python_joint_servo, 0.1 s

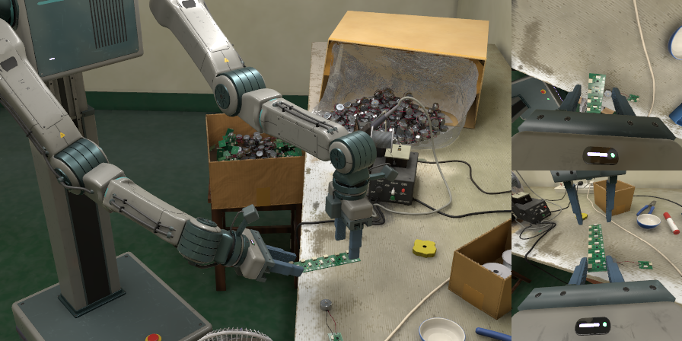R joints 35 -15 52 47 -61 -76, 744 92 843, 35 81 -47, 92 -40 0, 34. L joints 57 -3 35 -2 -92 70, 790 198 868, 0 0 -100, 92 -39 0, 58. Torso joints 789. Camera 1513 -623 1654, -68 55 -49, 64 77 -2
right.servo_j([0.608, -0.255, 0.916, 0.817, -1.063, -1.319])
right.gripper.move(0.034)
left.servo_j([1.001, -0.059, 0.611, -0.032, -1.607, 1.220])
left.gripper.move(0.058)
torso.move(0.789)

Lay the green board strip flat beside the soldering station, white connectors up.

right.servo_j([0.608, -0.254, 0.915, 0.819, -1.063, -1.320])
right.gripper.move(0.000)
left.servo_j([1.012, -0.061, 0.528, -0.040, -1.539, 1.216])
